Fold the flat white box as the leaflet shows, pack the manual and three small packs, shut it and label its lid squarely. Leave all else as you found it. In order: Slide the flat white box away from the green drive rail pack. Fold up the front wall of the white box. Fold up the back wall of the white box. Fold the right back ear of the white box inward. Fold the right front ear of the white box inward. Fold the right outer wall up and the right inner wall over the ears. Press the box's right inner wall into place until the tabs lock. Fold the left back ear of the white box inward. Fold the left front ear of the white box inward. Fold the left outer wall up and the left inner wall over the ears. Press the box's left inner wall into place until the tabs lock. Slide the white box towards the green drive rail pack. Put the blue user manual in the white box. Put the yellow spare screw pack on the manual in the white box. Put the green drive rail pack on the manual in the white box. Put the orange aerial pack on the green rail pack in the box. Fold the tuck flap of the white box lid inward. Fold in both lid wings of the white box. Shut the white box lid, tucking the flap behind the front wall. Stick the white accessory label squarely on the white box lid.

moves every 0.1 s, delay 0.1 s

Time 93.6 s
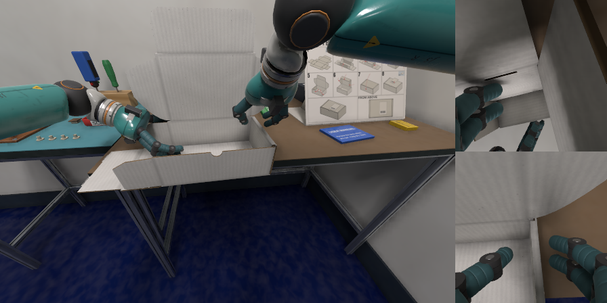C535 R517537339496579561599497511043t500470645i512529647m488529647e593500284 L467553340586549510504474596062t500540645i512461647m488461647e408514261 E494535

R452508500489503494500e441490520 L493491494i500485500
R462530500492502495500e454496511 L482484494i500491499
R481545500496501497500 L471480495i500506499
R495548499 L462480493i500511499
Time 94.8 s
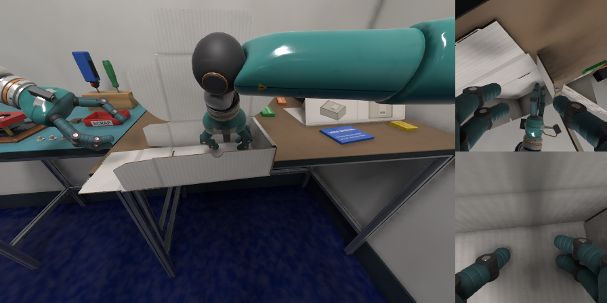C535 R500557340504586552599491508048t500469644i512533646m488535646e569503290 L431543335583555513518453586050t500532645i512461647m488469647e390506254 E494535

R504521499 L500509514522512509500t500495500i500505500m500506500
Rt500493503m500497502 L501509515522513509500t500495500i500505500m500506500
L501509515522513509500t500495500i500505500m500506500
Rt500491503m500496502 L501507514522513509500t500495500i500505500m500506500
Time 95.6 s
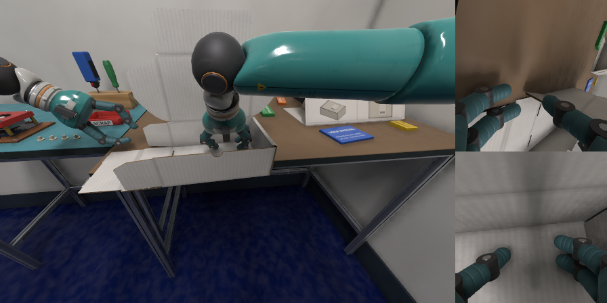C535 R500557340504586552599491508048t500469645i512533646m488535646e569503290 L431550346574563522558423526026t500520645i512472647m488482647e395506259 E494535

Rt500488503m500495501 L502508514522512509500t500495500i500506500m500506500
Rm500495501 L510507514517510507500t500495500i500506500m500506500
Rt500487502 L519506513512507505500t500495500i500506500m500506500
Rm500495501 L526504510t500495500i500506500m500506500
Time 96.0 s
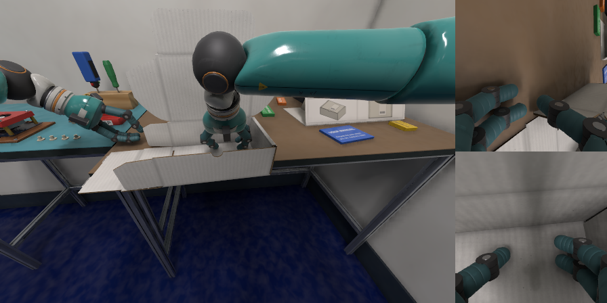C535 R500557340503586552599491508048t500469645i512533646m488534647e569503290 L434553351571564529569428493013t500514645i512479647m488489647e398508260 E494535

Rt500486502m500495501 L530504508502501500500t500495500i500506500m500506500
Rm500495501 L529503508t500495500i500506500
Rt500486502 L524503507t500495500i500506499
L513501505i500506499
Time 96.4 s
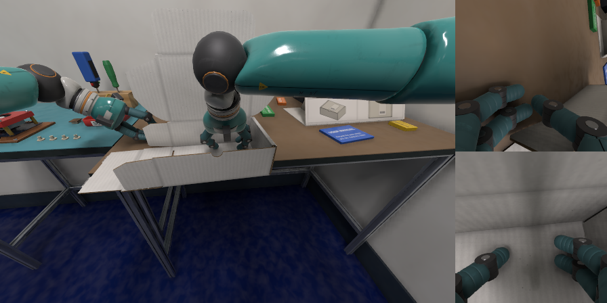C535 R500557340503586552599491508048t500468645i512533646m488533647e569503290 L447554354571564530569429489001t500508645i512486647m488495647e402510262 E494535

Rt500486502 L504501503i500506500
Rt500486502
Rt500485502 Li500505500
Li500501500m500501499
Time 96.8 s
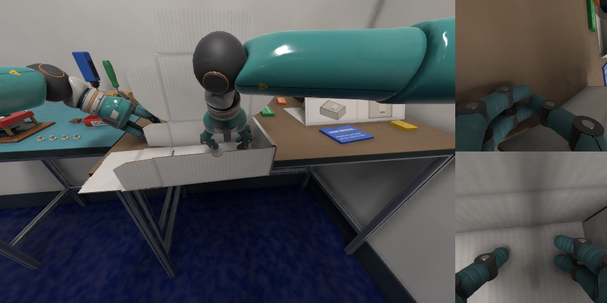C535 R500557340504586552599491508049t500467645i512533646m488533647e569503290 L449554354571564530569429489000t500506646i512493647m488495647e404510263 E494535

Lt500491496i500506497m500508496
L499502503t500481489i500513493m500515492
L498503504t500471480i500522487m500524486
Rt500486502m500497500 L499503504t500477485i500517491m500519489
Lt500485491i500510495m500513493
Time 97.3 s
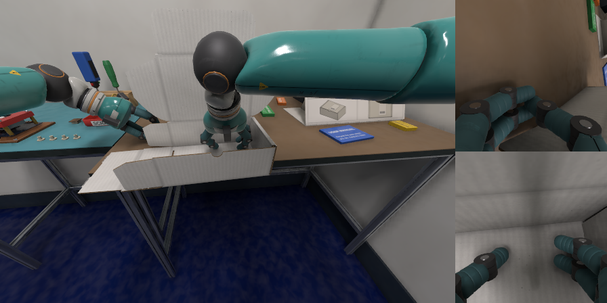C535 R500557340504586552599491508049t500467645i512533646m488532647e569503290 L449555354571564530569429489000t500501643i512497644m488498646e404510263 E494535

L499502503t500493496i500505498m500507497
Lt500499499i500501500m500502499
Rm500497501 L499502501t500504501i500497502m500498501
R502520499 L497500493499500500500i500497501e493507490
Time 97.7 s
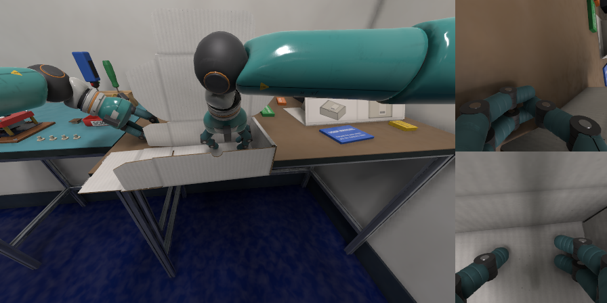C535 R500557340503586552599491509049t500467645i512533646m488533646e570503290 L449555355571564530569429489000t500501643i512496645m488498646e404510263 E494535

R502519499 L494499484499499501500
L494499477500498504500m500499500
Rt500487502m500498501 L497498474502497507500
L502500472503496510500t500502500
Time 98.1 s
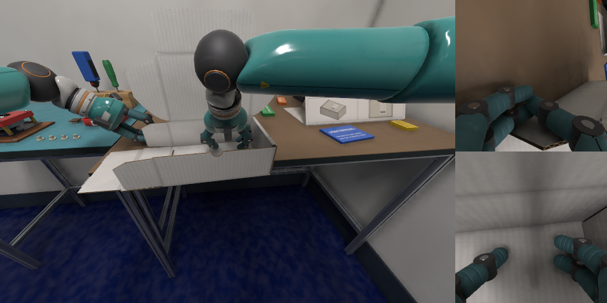C535 R500556340503586551599491508049t500466645i512533646m488532646e570503290 L447554348568566532571431490000t500503643i512493646m488497646e398513256 E494535

L507501472504495513500m500499500
Rm500499501 L514502474505495514500
Rt500488502 L520502477505495514500e493503487
L524502482505495513500i500501500m500498501e503507496
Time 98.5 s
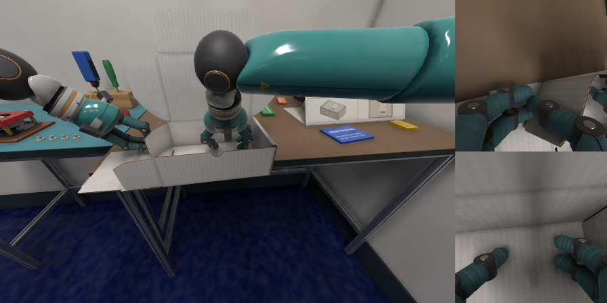C535 R500557340503586552599491508049t500466645i512533646m488532646e570503290 L450553335549576543585449492000t500504643i512493646m488497646e387514243 E494535

L527502488505494513500e511509504
Rm500500501 L529502494505494514500
L530501501505494514500
Rt500489502 L528501508504495512500
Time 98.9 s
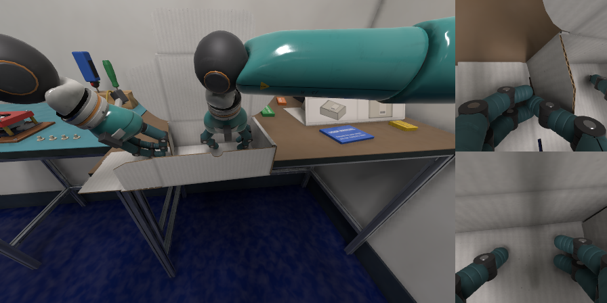C535 R500557340503586552599491508049t500467645i512533646m488532646e570503290 L462553330529580553595468497000t500504643i512493646m488497646e394518247 E494535

L526501514503496510500
L521502517502498506500t500502500
Rm500500501 L516502516m500499500
L508502510m500498500
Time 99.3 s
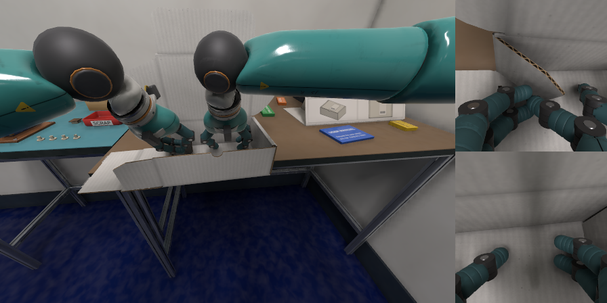C535 R500557340503586552599491508049t500467645i512533646m488532646e570503290 L471553334517580557598479500000t500504643i512493646m488497646e404519255 E494535

Rm500501501 L502502505500500500500
Rt500489502 Lt500496498i500505498m500503499
Lt500494498i500505498
Rt500489502 Lt500494498i500505498m500505498
